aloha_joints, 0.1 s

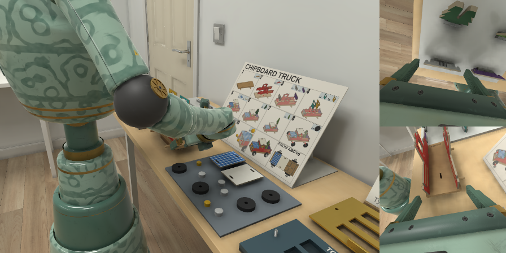R joints 22 37 -55 84 115 -65 107, 328 -102 52, -13 78 -62, 99 17 0, 110. L joints 63 76 -123 120 54 -54 -88, 202 369 57, 0 0 -100, 16 -99 0, 110. Torso joints 464. Base. Camera 79 -873 450, 28 88 -39, 95 -31 0
[1.091, 1.327, -2.150, 2.102, 0.939, -0.934, -1.536, 1.00, 0.385, 0.650, -0.959, 1.459, 2.011, -1.127, 1.875, 1.00, 0.464, 0.000, 0.000, 0.000]

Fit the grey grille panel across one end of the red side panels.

[1.061, 1.292, -2.150, 2.057, 0.908, -0.899, -1.521, 1.00, 0.382, 0.618, -0.965, 1.429, 1.990, -1.108, 1.867, 1.00, 0.464, 0.000, 0.000, 0.000]
